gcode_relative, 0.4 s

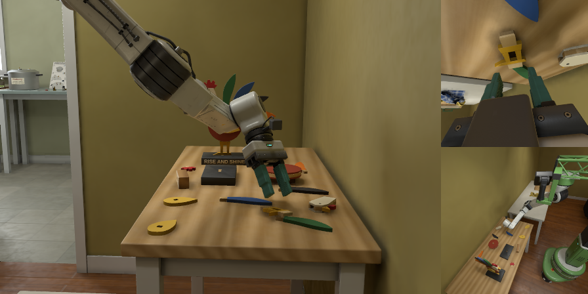R 835 38 860, 31 -52 -80, 79 61 -9, 45. Base. Camera 767 -1060 1175, -6 98 -19, 100 6 0

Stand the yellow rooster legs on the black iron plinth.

G91 G1 X0.0 Y-0.4 Z-6.9 A-0.2 B0.4 C0.1 S45.4
